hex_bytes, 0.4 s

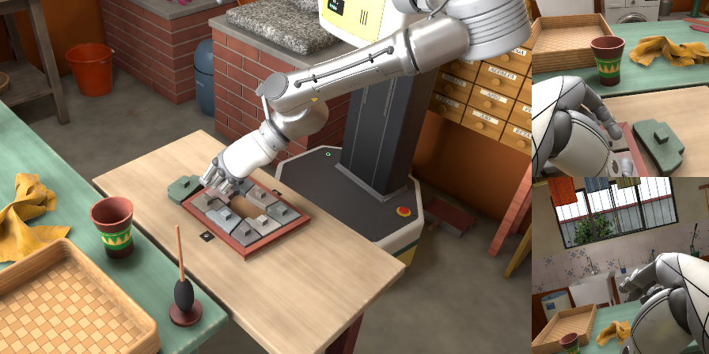R -138 355 1104, 10 52 -85, -86 -39 -33, 104, tips 9 -10 133, 25 112 135, 7 113 135, -11 113 131. L -76 625 768, -42 84 35, 64 -1 77, 12, tips 16 -30 122, 18 -71 124, 7 -47 80, -11 -44 71. Camera 1365, 3 63 78, 100 -4 0

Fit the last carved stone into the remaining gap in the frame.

7F68057FB8008008000008008008008008008008008008008008008009B26FC9848DD6D7698E11800800800800800800800800800800800800
